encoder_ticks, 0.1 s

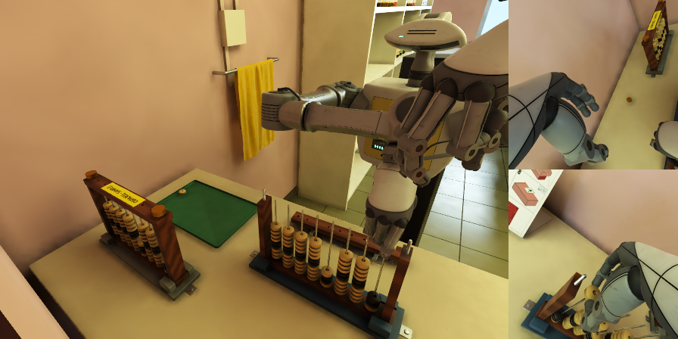R joints 97 22 -70 100 62 -90 88, 615 160 207, 0 0 -100, 99 17 0, 11, tips 17 32 122, 18 70 123, 7 48 70, -11 45 61. L joints 98 58 -47 84 91 -91 21, 702 212 433, 0 0 -100, -87 50 0, 54, tips 13 -16 134, 26 -86 135, 6 -86 135, -11 -44 71. Torso joints 591. Base. Camera 1015 250 577, -59 -64 -49, -71 70 -6
3156,2293,1252,3185,2748,1020,3048,11,17,32,122,18,70,123,7,48,70,-11,45,61,3158,2709,1517,3004,3081,1013,2287,54,13,-16,134,26,-86,135,6,-86,135,-11,-44,71,591,0,0,2048

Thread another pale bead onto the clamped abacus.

3156,2292,1252,3184,2749,1020,3049,0,17,34,122,18,67,122,7,48,70,-11,45,62,3158,2709,1517,3004,3081,1013,2287,54,12,-15,134,26,-86,135,7,-86,135,-11,-44,72,591,0,0,2048
